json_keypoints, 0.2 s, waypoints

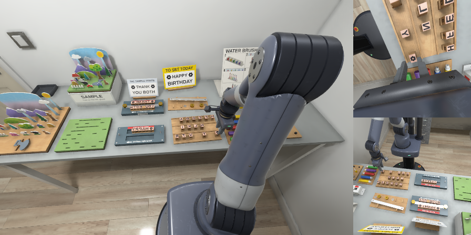R 412 -101 69, 0 1 -100, 100 3 0, 29. Base. Camera 16 147 685, 62 -5 -78, -7 -100 0
{"arm": {"points": [412.0, -102.5, 189.5, 387.9, -102.2, 69.4, 436.9, -100.5, 69.6]}, "base": [0.0, 0.0, 0.000]}

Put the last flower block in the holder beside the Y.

{"arm": {"points": [412.5, -103.5, 180.4, 388.4, -103.9, 60.3, 437.4, -102.2, 60.4]}}
